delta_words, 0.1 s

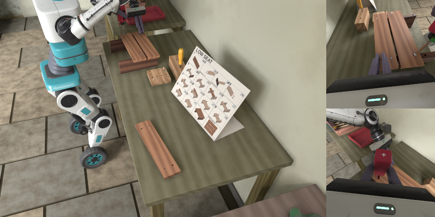R -263 748 1628, 41 66 63, 84 -1 -54, 42. L -148 880 1663, 27 70 -66, -93 1 -37, 9. Base. Camera 998, 0 70 71, 100 0 0

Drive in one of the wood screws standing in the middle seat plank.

R right 6 down 14 away 4 tipaway 1 cw 1 close 13 L down 9 near 1 tipleft 1 open 1 B500500500
